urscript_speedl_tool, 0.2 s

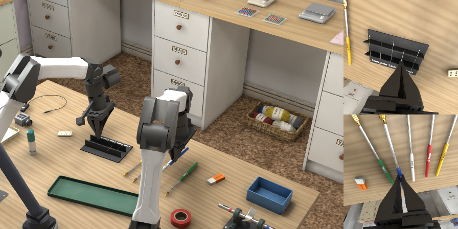R 45 1121 1405, 12 96 24, -83 -4 56, 8. L -217 1127 1527, 20 98 -6, -88 21 43, 0. Camera 1978, 2 56 83, 100 -3 0

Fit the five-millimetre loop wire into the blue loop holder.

speedl(in_tool([-0.001, -0.001, -0.023, 0.01, 0.02, 0.00]), a=5) # right
rq_move(255) # right
speedl(in_tool([-0.002, -0.003, -0.009, 0.01, -0.02, 0.00]), a=5) # left
rq_move(255) # left
